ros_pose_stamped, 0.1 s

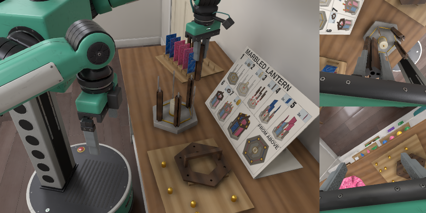R 400 -418 322, 0 0 -100, 0 100 0, 110. L 588 23 298, 0 1 -100, -72 -69 0, 22. Base. Camera 599 -825 740, -14 77 -63, 98 18 1
right_pose: {position: {x: 0.4004, y: -0.4179, z: 0.3219}, orientation: {x: 0.000, y: -1.000, z: -0.001, w: 0.001}}
right_gripper: {position: 0.1100}
left_pose: {position: {x: 0.5883, y: 0.0229, z: 0.2981}, orientation: {x: -0.919, y: 0.394, z: 0.003, w: 0.002}}
left_gripper: {position: 0.0216}
base: {forward: 0.0000, left: 0.0000, turn_left: 0.000}

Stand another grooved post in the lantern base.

right_pose: {position: {x: 0.4002, y: -0.4181, z: 0.3219}, orientation: {x: 0.000, y: -1.000, z: 0.000, w: 0.001}}
left_pose: {position: {x: 0.5844, y: -0.0007, z: 0.2972}, orientation: {x: -0.921, y: 0.390, z: 0.001, w: -0.001}}
left_gripper: {position: 0.0000}
